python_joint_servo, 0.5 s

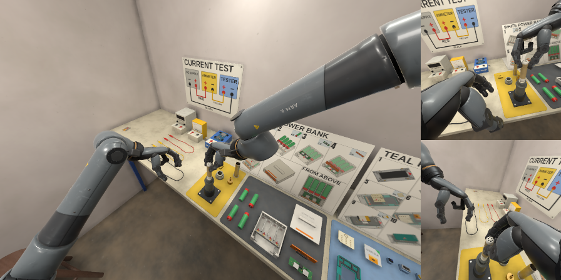R joints 143 44 -137 116 -140 0 -44, 487 25 181, -12 39 -91, 91 41 6, 10, tips 17 33 123, 25 60 125, 6 58 125, -14 43 57. L joints 9 40 0 130 69 -85 24, 484 176 149, -20 -42 -89, -91 41 2, 60, tips 17 -8 124, 27 -85 125, 6 -85 125, -13 -40 66. Torso joints 590. Base. Head 3 38. Camera 136 5 575, 79 4 -61, 5 -100 0
right.servo_j([2.493, 0.763, -2.398, 2.033, -2.444, 0.004, -0.771])
right.gripper.move(0.010)
right.move_thumb(0.017, 0.033, 0.123)
right.move_index(0.025, 0.060, 0.125)
right.move_middle(0.006, 0.058, 0.125)
right.move_ring(-0.014, 0.043, 0.057)
left.servo_j([0.157, 0.706, 0.003, 2.273, 1.198, -1.485, 0.426])
left.gripper.move(0.060)
left.move_thumb(0.017, -0.008, 0.124)
left.move_index(0.027, -0.085, 0.125)
left.move_middle(0.006, -0.085, 0.125)
left.move_ring(-0.013, -0.040, 0.066)
torso.move(0.590)
base.move(0.000, 0.000, 0.000)
head.move(0.055, 0.662)

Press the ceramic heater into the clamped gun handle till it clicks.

right.servo_j([2.478, 0.769, -2.390, 2.036, -2.448, 0.014, -0.779])
right.gripper.move(0.000)
right.move_thumb(0.022, 0.060, 0.112)
right.move_index(0.024, 0.044, 0.119)
right.move_middle(0.006, 0.044, 0.117)
right.move_ring(-0.013, 0.042, 0.057)
left.move_ring(-0.013, -0.040, 0.067)
